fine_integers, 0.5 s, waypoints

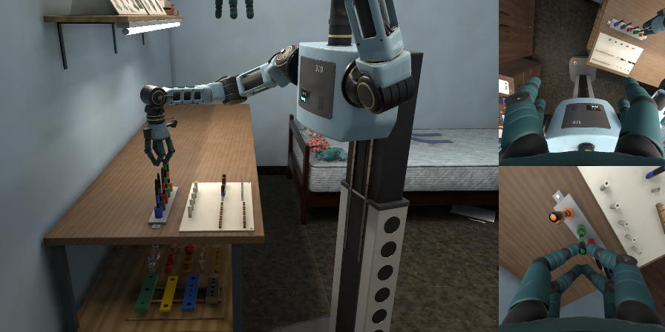R 503 -356 148, -2 0 -100, -60 80 1, 5, tips 19 -9 130, 19 12 130, -19 5 131, -19 -5 131. L 347 19 620, 0 0 -100, 0 -100 0, 112, tips 19 66 131, 19 -66 131, -19 -66 131, -19 66 131. Base. Camera 635 983 614, -30 -89 -35, -95 32 0
50257,-35643,14809,9856,-29619,-86,464,1861,-910,12999,1857,1174,13001,-1857,518,13135,-1857,-481,13119,34685,1932,61953,-31415,-8,20,11170,1857,6611,13104,1857,-6607,13105,-1857,-6608,13104,-1857,6615,13101,0,0,0

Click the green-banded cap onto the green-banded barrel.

50311,-35699,14412,9891,-29678,-176,0,1864,-509,12899,1857,478,12802,-1857,-182,12835,-1857,219,12819,34827,1751,61964,-31403,-4,45,11170,1857,6611,13104,1857,-6607,13105,-1857,-6608,13104,-1857,6615,13101,0,-2,0
